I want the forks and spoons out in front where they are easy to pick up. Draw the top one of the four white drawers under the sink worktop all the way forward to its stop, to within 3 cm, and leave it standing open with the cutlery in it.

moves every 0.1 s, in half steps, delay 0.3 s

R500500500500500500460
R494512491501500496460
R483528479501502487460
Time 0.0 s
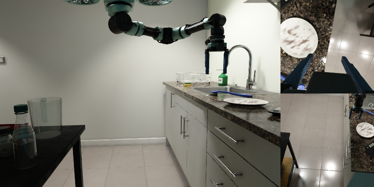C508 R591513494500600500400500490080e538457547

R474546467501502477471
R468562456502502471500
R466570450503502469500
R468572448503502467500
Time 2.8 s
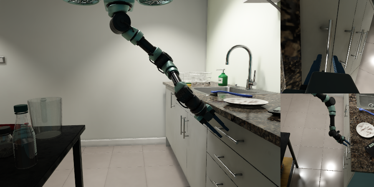C508 R590579460571571502429571498030e530495522

hold
hold
R500500500500500500470
R500500500
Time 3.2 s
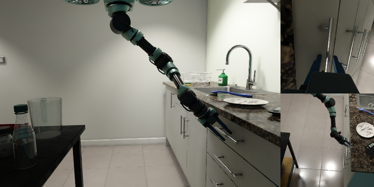C508 R593581461571571502429571498030e530495520

hold
hold
R498500498
R487500499
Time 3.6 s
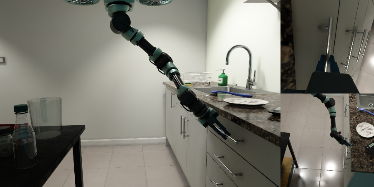C508 R593581461571571502429571498012e530495520

R473498498
R454500498e494504510
R438500498500500502500e492506512
R417500496499500506500e487510515
R401500496500500510500
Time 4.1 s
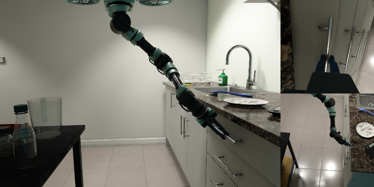C508 R589581460571571502429571498012e529496522

R392500496501500512500
R392500494499500513500
R394500495499500513500
R396500495500500510500
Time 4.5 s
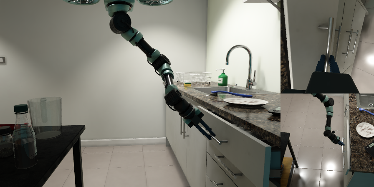C508 R567581460566575502425566498012e525499525

R394502493500500510500
R394502493499500513500
R392502494499500513500
R392502494498500511500
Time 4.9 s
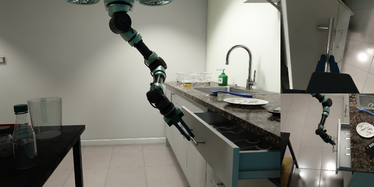C508 R547581459561579502421561497012e520503526

R390502492499500513500
R390502492499500513500
R390502492499500513500
R390502492499500515500e461528482
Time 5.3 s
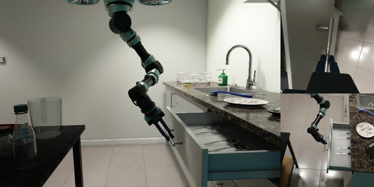C508 R520581458554584502416554497012e515508524

R390502492499500515500e461526480
R393502491497502513500e474516467
R406502491496500509500e486510458
R422502491497500507500e490508455
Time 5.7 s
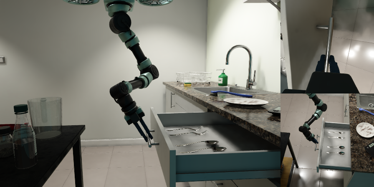C508 R500582458548588503412548497012e507513519

R443502492499500504500e492504463
R461502492e494502473
R482502494e498500484
R495502495
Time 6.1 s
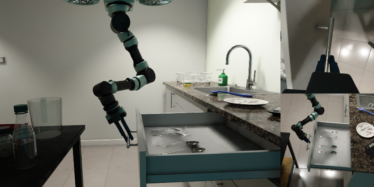C508 R481582457543590502410543497012e504515510

hold
hold
hold
R497502495
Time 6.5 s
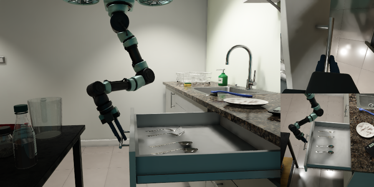C508 R477582457543590502410543497012e503515508

R492502494
R488502494
R488502494
R488502494
R488502494e500500490
R490502494e503498487
